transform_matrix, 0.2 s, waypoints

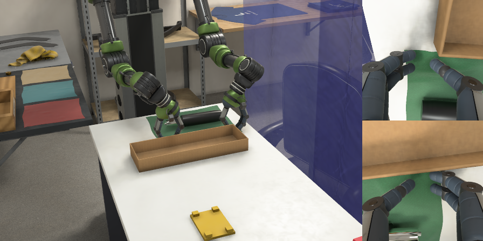R 582 -141 811, 0 0 -100, -14 -99 0, 22, tips 0 -20 145, 12 19 147, -12 19 147. L 615 123 811, 0 0 -100, -14 -99 -1, 22, tips 0 20 145, 12 -19 147, -12 -19 147. Base. Camera 2054 -730 1604, -83 36 -42, 42 91 -5
right matrix: 0.989 -0.145 -0.001 0.582 -0.145 -0.989 -0.003 -0.141 -0.001 0.003 -1.000 0.811; gripper: 0.022; thumb: 0.000 -0.020 0.145; index: 0.012 0.019 0.147; middle: -0.012 0.019 0.147
left matrix: 0.991 -0.137 0.001 0.615 -0.137 -0.991 0.005 0.123 0.001 -0.005 -1.000 0.811; gripper: 0.022; thumb: 0.000 0.020 0.145; index: 0.012 -0.019 0.147; middle: -0.012 -0.019 0.147
base: 0.000 0.000 0.000

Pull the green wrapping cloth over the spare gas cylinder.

right matrix: 0.991 -0.133 0.003 0.583 -0.133 -0.991 -0.002 -0.139 0.003 0.001 -1.000 0.801; gripper: 0.009; thumb: 0.000 -0.014 0.146; index: 0.012 0.011 0.147; middle: -0.012 0.012 0.147
left matrix: 0.990 -0.138 0.001 0.614 -0.138 -0.990 -0.003 0.121 0.002 0.003 -1.000 0.801; gripper: 0.011; thumb: 0.000 0.015 0.145; index: 0.012 -0.012 0.147; middle: -0.012 -0.012 0.147
base: 0.000 0.000 -0.001
